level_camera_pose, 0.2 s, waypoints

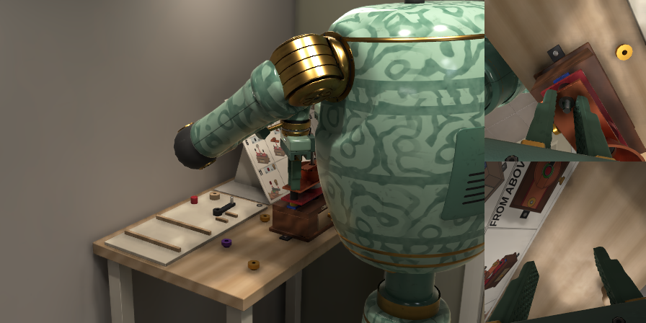R 261 584 1874, 0 100 0, 99 -1 15, 59. L 120 565 1506, 0 100 0, -15 0 99, 20. Base. Camera 697, 0 32 95, 100 0 0
R565646718500600500599499515059 L530641626500600500485500599020 B500500500

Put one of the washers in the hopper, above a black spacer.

L530639627500600500485500599020
